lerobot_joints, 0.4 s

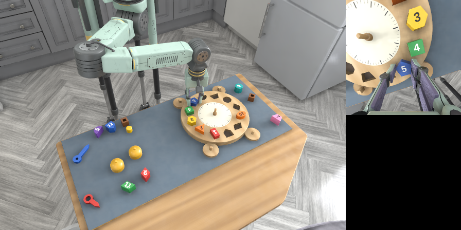R joints 48 100 -90 131 -82 84 105, 568 113 55, -1 0 -100, -38 -93 0, 35. Torso joints 577. Base. Camera 1205 -324 838, -58 31 -75, 47 88 0
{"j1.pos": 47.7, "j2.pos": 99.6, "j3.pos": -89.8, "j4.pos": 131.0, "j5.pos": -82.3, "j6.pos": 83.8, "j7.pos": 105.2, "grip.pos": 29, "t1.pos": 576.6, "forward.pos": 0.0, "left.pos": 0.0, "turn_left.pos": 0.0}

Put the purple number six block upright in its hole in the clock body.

{"j1.pos": 47.6, "j2.pos": 99.8, "j3.pos": -89.9, "j4.pos": 131.3, "j5.pos": -82.7, "j6.pos": 83.8, "j7.pos": 105.6, "grip.pos": 42, "t1.pos": 576.6, "forward.pos": 0.0, "left.pos": 0.0, "turn_left.pos": 0.0}
